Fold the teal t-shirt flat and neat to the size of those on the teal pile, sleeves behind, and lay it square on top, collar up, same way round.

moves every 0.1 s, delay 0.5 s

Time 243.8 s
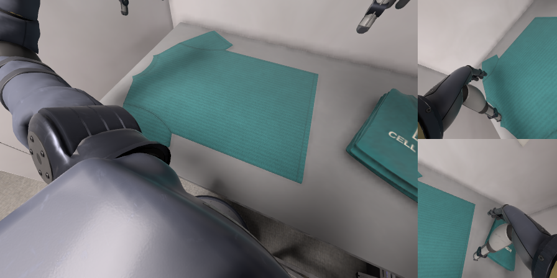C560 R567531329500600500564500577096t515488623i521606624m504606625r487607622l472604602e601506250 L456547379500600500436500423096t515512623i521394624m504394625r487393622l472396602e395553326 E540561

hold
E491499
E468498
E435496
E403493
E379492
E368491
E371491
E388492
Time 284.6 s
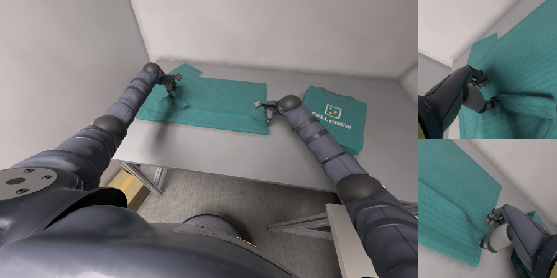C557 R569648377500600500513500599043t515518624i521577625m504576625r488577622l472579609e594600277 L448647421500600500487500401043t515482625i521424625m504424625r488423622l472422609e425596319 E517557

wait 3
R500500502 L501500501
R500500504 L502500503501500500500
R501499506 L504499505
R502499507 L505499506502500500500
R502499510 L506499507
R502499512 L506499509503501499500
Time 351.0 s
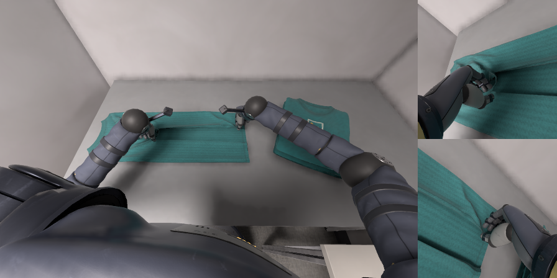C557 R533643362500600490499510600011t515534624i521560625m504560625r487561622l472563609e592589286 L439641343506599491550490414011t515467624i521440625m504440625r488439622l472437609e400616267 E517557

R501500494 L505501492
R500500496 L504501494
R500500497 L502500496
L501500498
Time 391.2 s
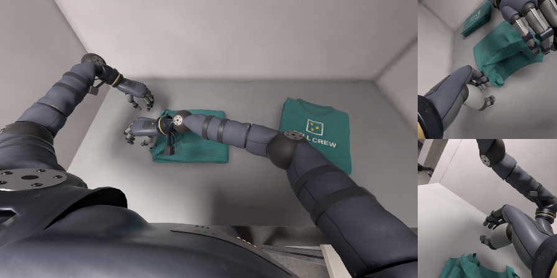C557 R432628329450586501414450503022t515529624i521566626m504567625r487567622l472569610e548584298 L426629374501600500400501499023t515472624i521434625m504434625r487433621l472431610e388582301 E517557

R530487495499505494500t500501500l500499500e530471507 L502490493500498502500t500499500i499500500r500502500l500502500
R532487495499505493500e530474504 L503490492500498502500t500495499i500503500m500502500
R532488495498505493500e529484500 L502489492500498502500t500501500i500501500m500501500
R533490495498506493500r500499500e529495496 L502489492500498502500t500496499i500503499
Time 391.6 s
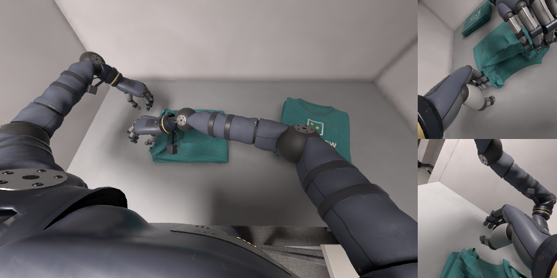C557 R436625328453588502412453505023t515528624i521566625m504566625r487567622l472569610e553580300 L426627373500600500400500498023t515473624i521434625m504434625r487433621l472431610e387581300 E517557

R533492495499506493500t500502500l500499500e528496495 L503490492500499502500t500501500i500501500r500501500l500501500
R534494495499506493500t500506499i500497500m500499500 L503490492500499502500t500497500i500502500m500501500
R534496495499506494500t500501500i500499500m501500500 L502490493500498502500t500503501i500498501m500501500r500501500l500501500
R535498494498507495500m500499500 L502491494t500496499i500501499m500502499
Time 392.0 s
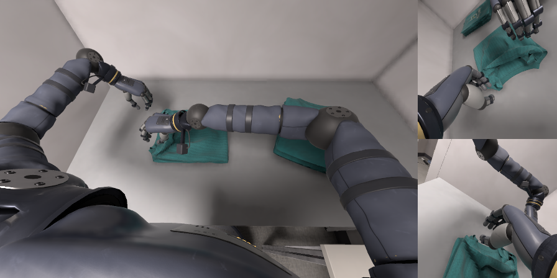C557 R450620327461592505409461513022t515528624i521565625m504565625r487566622l472568610e565569303 L427623370497600500400497496019t515469624i521435625m504435625r487435621l472433610e384579298 E517557

R536499494497508495500r500499500 L502493495500499501500t500502500i500500501m500501500
R536500495497509495500 L501495496500499501500i500501500
R536500494497510495500i500499500m500499500l500499500 L500497497t500503501
R536500493497510495500 L500498499
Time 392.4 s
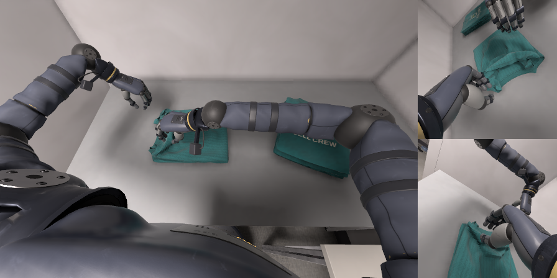C557 R467616325473596507407472523017t515532624i521564625m504565625r487565622l472567610e578566301 L428618366493600500400493493015t515467624i521438625m504436625r487436621l472434610e381576295 E517557

R537500493497509495500e527493485
R538500494497509495500e526492484
R538501494497510496500t500501500e526494482
R538501493497510496500m500499500r500499500e527494480
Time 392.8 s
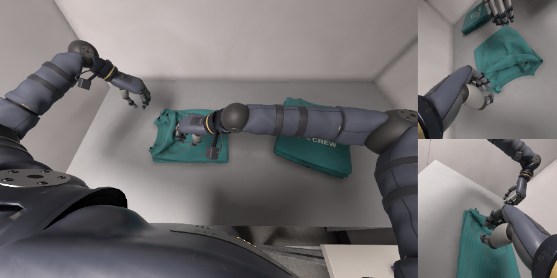C557 R483616323481598507409480536019t515530624i521564625m504564625r487564622l472567610e591564297 L429615364491600500401491491015t515468624i521438626m504438625r487436621l472434610e379573294 E517557

R539501492498510495500t500502500m500500501l500499500e526493479
R540501492498509495500t500501500i500499500m500499500
R538501493497509495500
R533501494497508496500t500499500
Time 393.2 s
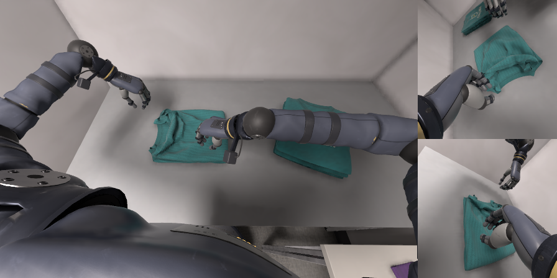C557 R500616320488599505414487550018t515530624i521563625m504564625r487564622l472566610e603562290 L429615364492600500401492492016t515469624i521438625m504438625r487436621l472434610e379573294 E517557

R527501495498506497500
R521501496499505498500
R514501497499503498500
R506501499
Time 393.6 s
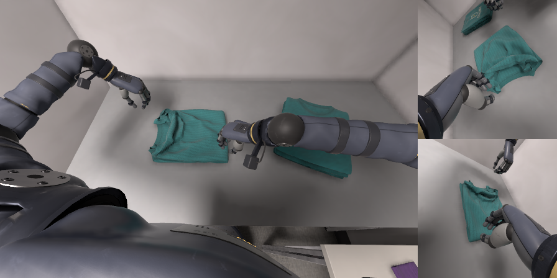C557 R516617317494600503421494561016t515532624i521563625m504563626r487563622l472565610e615560280 L429615364492600499401492492016t515469624i521438625m504438625r487436621l472434610e379573294 E517557

R501500500t500501500
L500500500
hold
R500500500500501500500 L503500499t500499500r500501500l500501500
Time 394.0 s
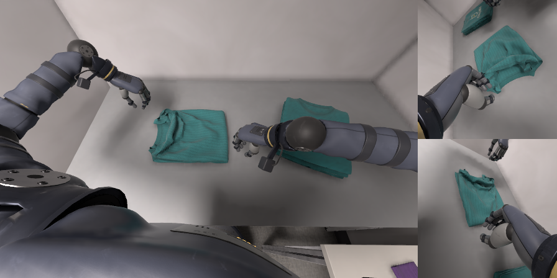C557 R529617315499600501429499570016t515531624i521562625m504563625r487563622l472565610e622558272 L429615364492600500401492492016t515469624i521438625m504438625r487437621l472434610e379573294 E517557

L509501498500500501500
L516502497
L524503496500500501500
L531504494500501502500m500501500
L537505492500501502500e512511511
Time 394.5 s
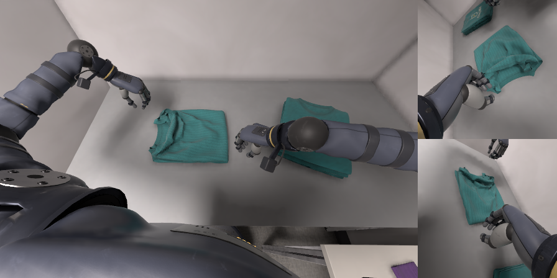C557 R530617315500600500429500570016t515532624i521562625m504563625r487563622l472565610e623558271 L429615364492600500401492492016t515469624i521438625m504438625r487437621l472434610e379573294 E517557

L540507492500501502500t500499500r500501500l500501500e514511513
L540509493500501502500t500494498i500503499
L537510493499501502500t500499500i500501500
L533510493499502502500t500496499i500502500m500501500
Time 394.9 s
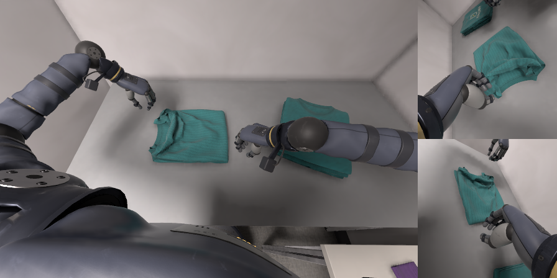C557 R530617315500600500429500571015t515532624i521562625m504563625r487563622l472565610e623558271 L435616363490600499401490492015t515468624i521438625m504438625r487437621l472435610e381575295 E517557

L529510494500502502500t500503501i500498501m499500500r500501500l501501500
L525511495500501502500t500496499i500502499m500502499
L522512496500501502500t500501500i500501500m500501500
L519513497t500501500i500501500
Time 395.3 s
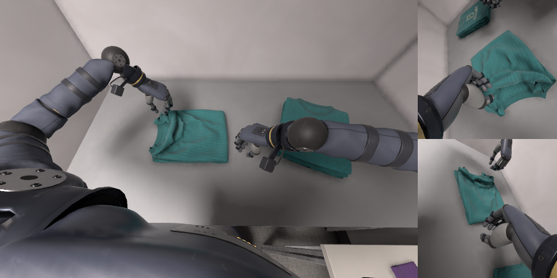C557 R530617315500600500429500571015t515532624i521562625m504563625r487563622l472565610e623558271 L452619360487599499401487493013t515467624i521439625m504439625r487438621l472436610e387581301 E517557

L517514497t500503501i500499501
L515515497
L513516498
L512518498
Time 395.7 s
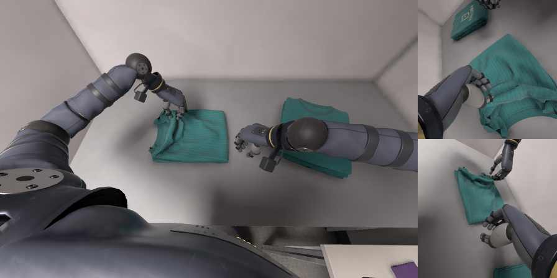C557 R530617315500600500429500571015t515532624i521562625m504563625r487563622l472565610e623558271 L465624358483599499402483496011t515466624i521439625m504439625r487439621l473437610e395586306 E517557

L510519498
L507516499
L504513500
L502510499
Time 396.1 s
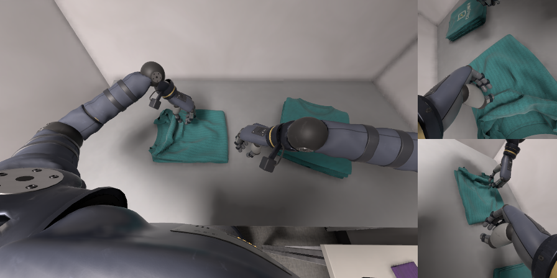C557 R530617315500600500429500571015t515532624i521562625m504563625r487563622l472565610e623558271 L473630357482598499402482496012t515467624i521440626m504440625r487439621l473437610e400591308 E517557

L500507499
L497503500
L493501501
L490500501
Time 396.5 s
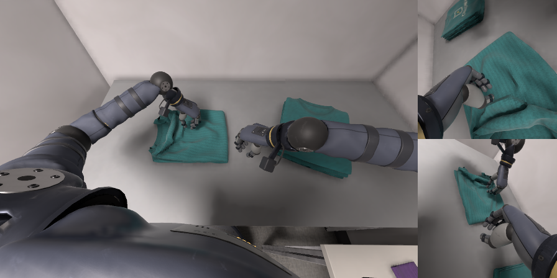C557 R530617315500600500429500571015t515532624i521562625m504563625r487563622l472565610e623558271 L477638356482598499402482496012t515467624i521439626m504440625r487439621l473437610e403594308 E517557

L487499501
L484499501
L482500501
L482500501
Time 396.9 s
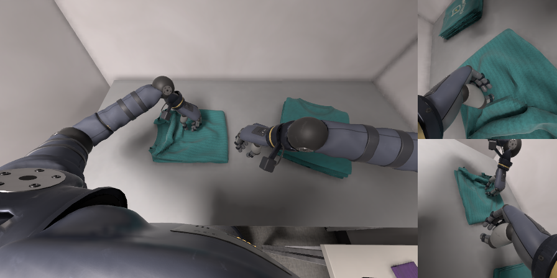C557 R530617315500600500429500571015t515532624i521562625m504563625r487563622l472565610e623558271 L478641356482598499402482496012t515467624i521439626m504440625r487439621l473437610e403596307 E517557

L482500501
L482500502
L482500502
L482500502
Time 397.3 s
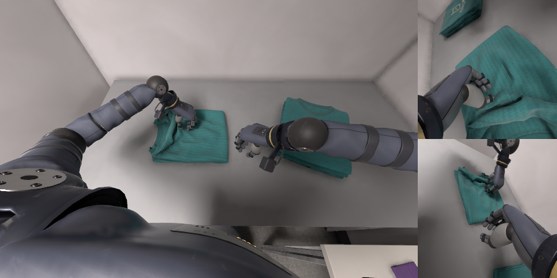C557 R530617315500600500429500571015t515532624i521562625m504563625r487563622l472565610e623558271 L472641356482598499402482496012t515467624i521439626m504440625r487439621l473437610e400594305 E517557

L483500501
L483500502
L484500502
L484501502
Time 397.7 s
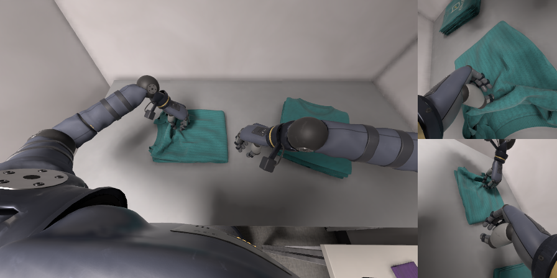C557 R530617315500600500429500571015t515532624i521562625m504563625r487563622l472565610e623558271 L464641357482598499402482496012t515467624i521439626m504440625r487439621l473437610e395591302 E517557

L484501502
L484501502
L484501502
L485502502
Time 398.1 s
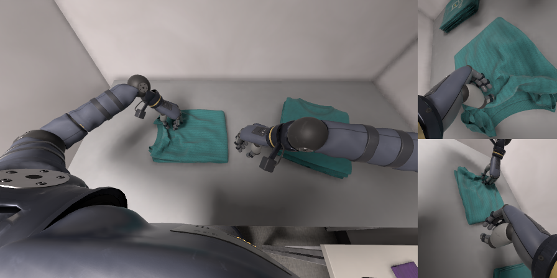C557 R530617315500600500429500571015t515532624i521562625m504563625r487563622l472565610e623558271 L456641358482598499402482496012t515467624i521439626m504440625r487439621l473437610e391589300 E517557

L485502502
L485502502
L486501502
L486501502
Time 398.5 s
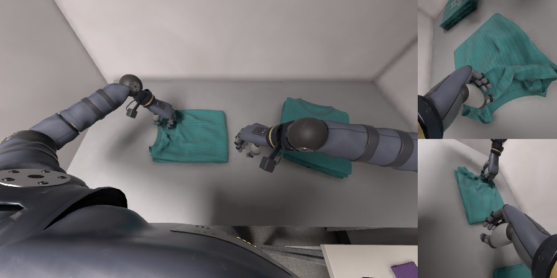C557 R530617315500600500429500571015t515532624i521562625m504563625r487563622l472565610e623558271 L449642358482598499402482496012t515467624i521439626m504440625r487439621l473437610e388586298 E517557

L486501502
L487501502
L487501502
L488501502
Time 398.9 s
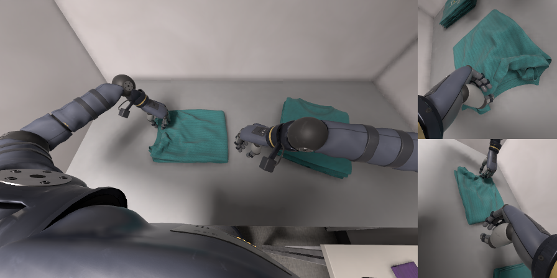C557 R530617315500600500429500571015t515532624i521562625m504563625r487563622l472565610e623558271 L443642359482598499402482496012t515467624i521439626m504440625r487439621l473437610e385585296 E517557

L489500502
L490500501
L493500501
L495500501
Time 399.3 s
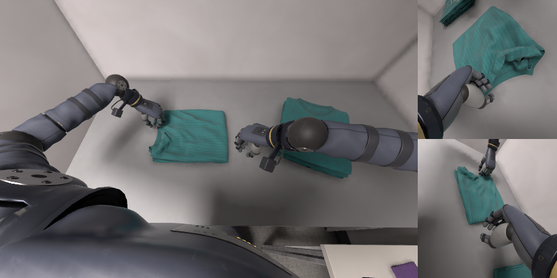C557 R530617315500600500429500571015t515532624i521562625m504563625r487563622l472565610e623558271 L436643360482598499402482496012t515467624i521439626m504440625r487439621l473437610e384583295 E517557

L497500500
L498500500
hold
L500500500
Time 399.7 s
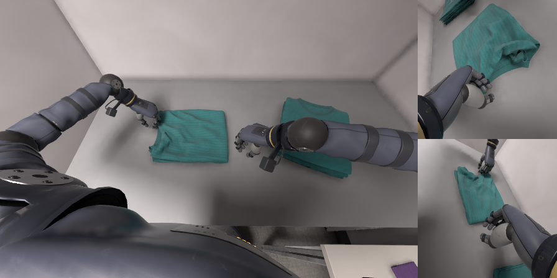C557 R530617315500600500429500571015t515532624i521562625m504563625r487563622l472565610e623558271 L431643361482598499402482496012t515467624i521439626m504440625r487439621l473437610e382582294 E517557

hold
L500499499
L498495499
L496490499
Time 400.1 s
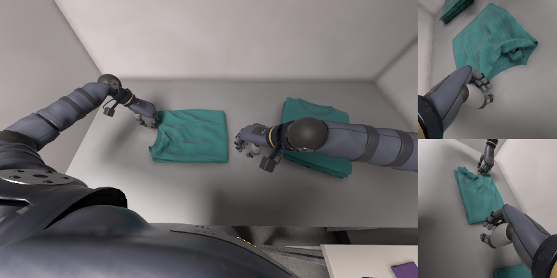C557 R530617315500600500429500571015t515532624i521562625m504563625r487563622l472565610e623558271 L430643361482598499402482496012t515467624i521439626m504440625r487439621l473437610e382581293 E517557

L495485498
L495480497501500500500
L495475496
L497471495500499499500
L500469495500498497500
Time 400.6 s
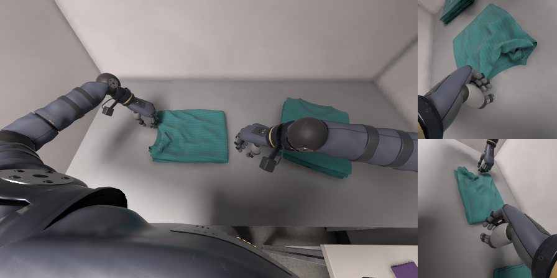C557 R530617315500600500429500571015t515532624i521562625m504563625r487563622l472565610e623558271 L429642361482598499402482496012t515467624i521439626m504440625r487439621l473437610e382581293 E517557

L502471495500498496500
L504475495500498496500
L506480496500499497500
L506484497500499498500
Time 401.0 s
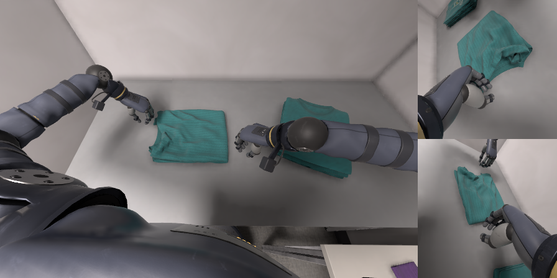C557 R530617315500600500429500571015t515532624i521562625m504563625r487563622l472565610e623558271 L427634360482598500402482496012t515467624i521439626m504440625r487439621l473437610e379575292 E517557

L504489498
hold
L500499499500500499500
hold
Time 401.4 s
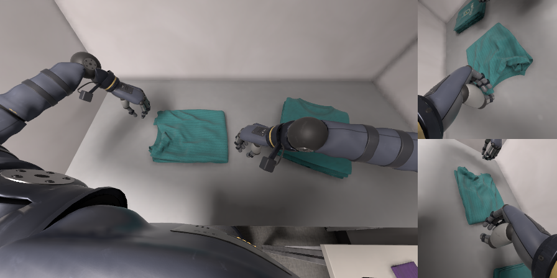C557 R530617315500600500429500571015t515532624i521562625m504563625r487563622l472565610e623558271 L428620357488599500401488493012t515467624i521439626m504440625r487439621l473437610e375568289 E517557

L500500500
L503500499
L508501496
L515502492499501501500
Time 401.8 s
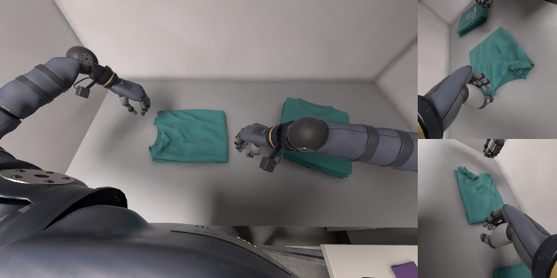C557 R530617315500600500429500571015t515532624i521562625m504563625r487563622l472565610e623558271 L430616357489599500401489492012t515467624i521439626m504440625r487439621l473437610e375566289 E517557

L522504487499502502500
L528506484500503502500e503504504
L533508481500503502500e505507506
L535510479500503502500e508515507
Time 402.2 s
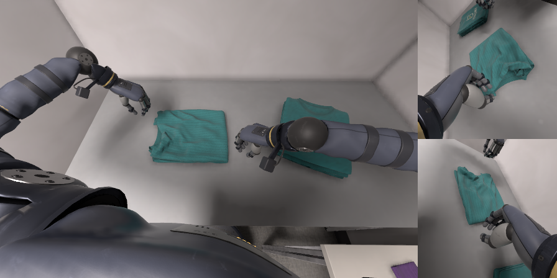C557 R530617315500600500429500571015t515532624i521562625m504563625r487563622l472565610e623558271 L431616356490599500401490492012t515467624i521439626m504440625r487439621l473437610e374566289 E517557

L534512481500504502500
L531512483500504501500
L527513486500503501500
L523515489500503502500
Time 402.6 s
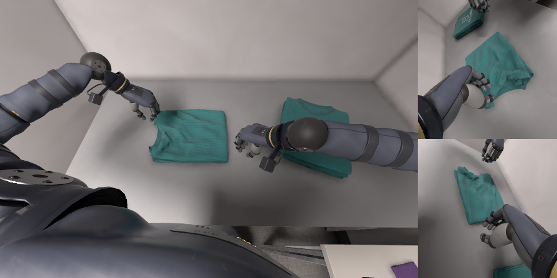C557 R530617315500600500429500571015t515532624i521562625m504563625r487563622l472565610e623558271 L441619350487599500401487496012t515467624i521439626m504440625r487439621l473437610e376568290 E517557

L520516491
L518517492
L516519492
L513520494
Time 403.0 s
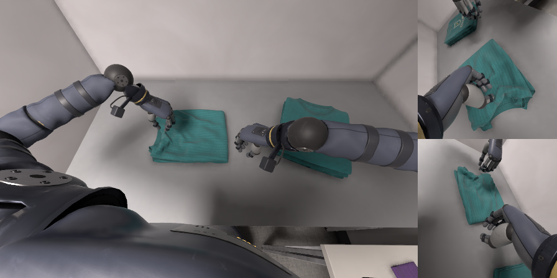C557 R530617315500600500429500571015t515532624i521562625m504563625r487563622l472565610e623558271 L454623343484599500401484501012t515467624i521439626m504440625r487439621l473437610e380576293 E517557

L509519496
L506516497
L504512498
L502508499
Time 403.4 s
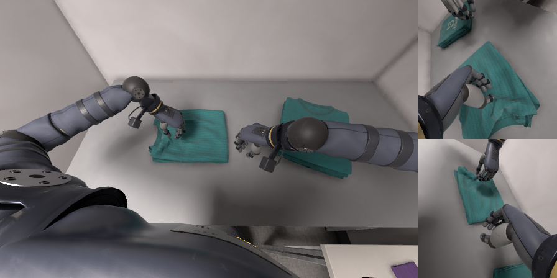C557 R530617315500600500429500571015t515532624i521562625m504563625r487563622l472565610e623558271 L464631339482598500402482503012t515467624i521439626m504440625r487439621l473437610e385583296 E517557

L498503500
L495500500
L492500499
L489500499
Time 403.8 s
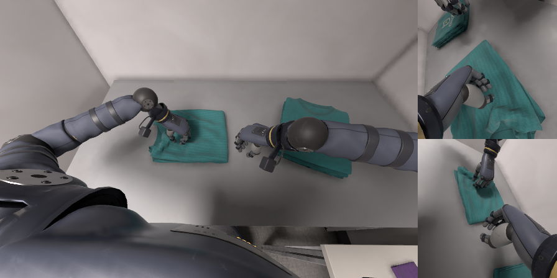C557 R530617315500600500429500571015t515532624i521562625m504563625r487563622l472565610e623558271 L468638337482598500402482503012t515467624i521439626m504440625r487439621l473437610e388588296 E517557

L486500498
L485500498
L484500499
L485500498
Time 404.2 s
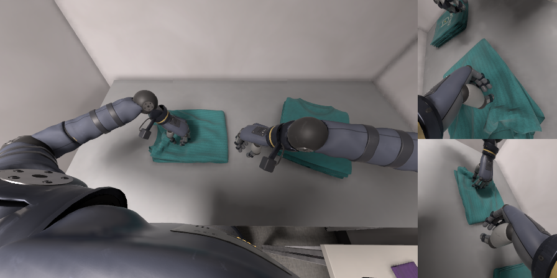C557 R530617315500600500429500571015t515532624i521562625m504563625r487563622l472565610e623558271 L467640337482598500402482503012t515467624i521439626m504440625r487439621l473437610e387589295 E517557

L485501498
L484501498
L484500498
L484500498
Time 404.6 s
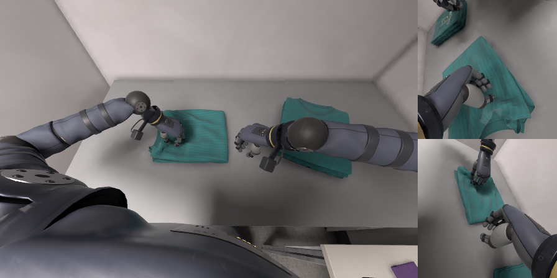C557 R530617315500600500429500571015t515532624i521562625m504563625r487563622l472565610e623558271 L461641336483598501402483503012t515467624i521439626m504440625r487439621l473437610e383585293 E517557

L484501498
L484501499
L484502498
L483502498
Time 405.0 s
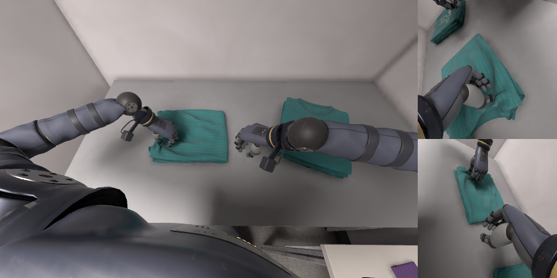C557 R530617315500600500429500571015t515532624i521562625m504563625r487563622l472565610e623558271 L454641335483598500402483503012t515467624i521439626m504440625r487439621l473437610e379579289 E517557

L483502498
L483502498
L484502498
L485501498i500501499
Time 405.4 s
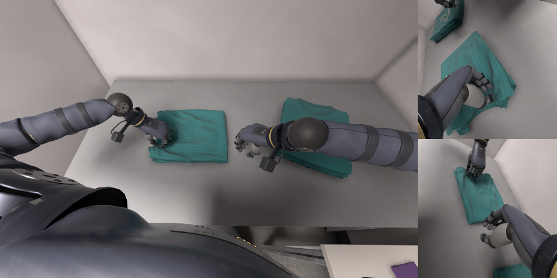C557 R530617315500600500429500571015t515532624i521562625m504563625r487563622l472565610e623558271 L447641334483598501402483503012t515467624i521439626m504440625r487439621l473437610e375573286 E517557

L487501498
L488501498
L488501499
L489500499
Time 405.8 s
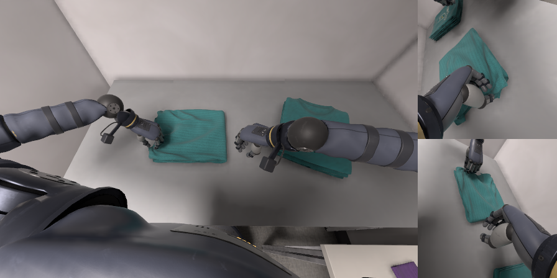C557 R530617315500600500429500571015t515532624i521562625m504563625r487563622l472565610e623558271 L439642333483598501402483503012t515467624i521439626m504440625r487439621l473437610e372565284 E517557

L492500499
L494501498
L496500499
L497499500
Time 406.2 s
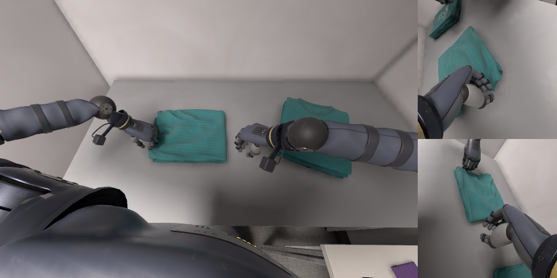C557 R530617315500600500429500571015t515532624i521562625m504563625r487563622l472565610e623558271 L433643333483598500402483503012t515467624i521440625m504440625r487439621l473437610e371559283 E517557

L497495501
L497490501
L497485502
L496481504
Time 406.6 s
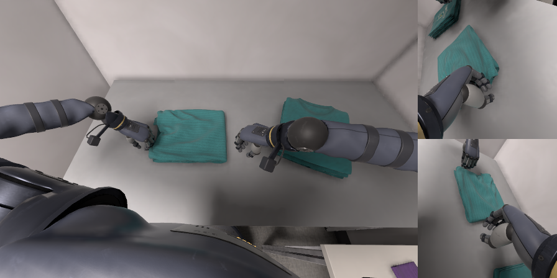C557 R530617315500600500429500571015t515532624i521562625m504563625r487563622l472565610e623558271 L430643332483598500402483503012t515467624i521440625m504440625r487439621l473437610e370554282 E517557

L495477507
L496475510500499500500
L497475514500498498500
L499476519500496497500
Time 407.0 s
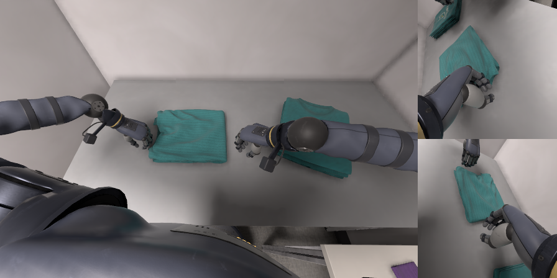C557 R530617315500600500429500571015t515532624i521562625m504563625r487563622l472565610e623558271 L429641332483598500402483503012t515467624i521440625m504440625r487439621l473437610e370551282 E517557

L502478526499495497500
L505480531499496497500
L505483532500496498500
L505487529500497499500
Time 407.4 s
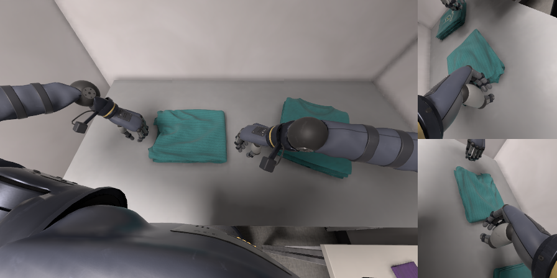C557 R530617315500600500429500571015t515532624i521562625m504563625r487563622l472565610e623558271 L427631335483598501402483503012t515467624i521440625m504440625r487439621l473437610e370545282 E517557

L505490522500498499500
L505493515501498499500
L502497507
L500499502500500500500
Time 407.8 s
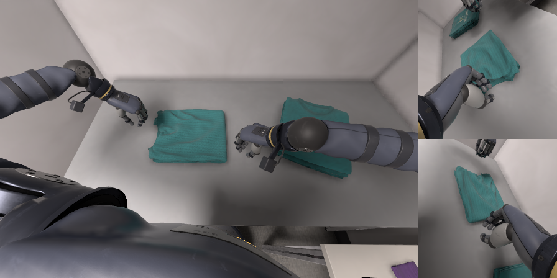C557 R530617315500600500429500571015t515532624i521562625m504563625r487563622l472565610e623558271 L428621346488599499401488497012t515467624i521440625m504440625r487439621l473437610e371553283 E517557

L500500500
hold
hold
R500500500500502500500t500499500 L505500501i500499501m500499500r500499500l500499500
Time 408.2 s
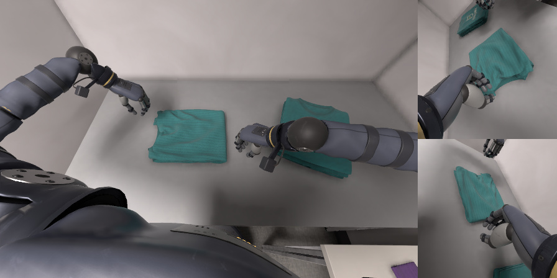C557 R530617315500600500429500571015t515532624i521562625m504563625r487563622l472565610e623558271 L430616357490599499401490492012t515467624i521440625m504440625r487439621l473437610e375567289 E517557

R500500500500505500500i500501500m500501500r500501500l500501500 L510500504500501500500t500501500i500498501m500498500l500498500
R499500501500509500500 L516500507500502500500
R498500502500511500500t500498500i500502500m500502500r500502500l501502500 L521500510500502500500t500502500i500498500m500498500r500498500l500498500
R498500502500514500500 L527501512500502500500t500502500
R498500502500517500500t500497500i500502500m500502500r500502500l500502500e492506509 L531501513500502500500t500503500i500497500m500497500r500497500l500498500
